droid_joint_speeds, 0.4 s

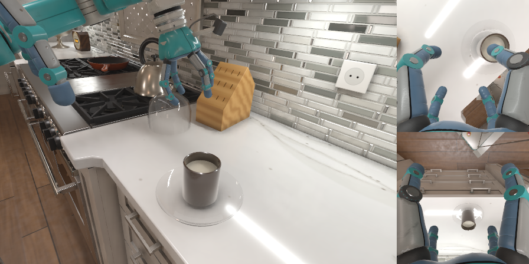R joints 125 27 -74 80 125 -97 -7, 353 38 1226, 0 0 -100, 0 100 0, 126, tips 0 -73 123, 72 0 123, 0 72 123, -72 0 123. L joints 96 81 -74 104 -85 84 -3, 500 349 1138, 34 2 -94, 63 -75 21, 86, tips 0 52 123, 48 0 124, 0 -47 124, -47 0 124. Torso joints 458. Camera 545 -127 1287, -5 88 -46, 100 8 5

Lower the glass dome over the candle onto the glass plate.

[0.00, 0.00, 0.00, 0.00, 0.00, 0.00, 0.00, 0.00, 0.000, 0.000, 0.000, 0.000, 0.000, 0.000, 0.000, 0.000, 0.000, 0.000, 0.000, 0.000, -0.15, 0.46, 0.03, -0.05, 0.15, 0.12, -0.51, 0.38, 0.000, -0.016, 0.000, -0.026, 0.000, 0.000, 0.000, 0.027, 0.001, 0.025, 0.000, 0.000, 0.000]
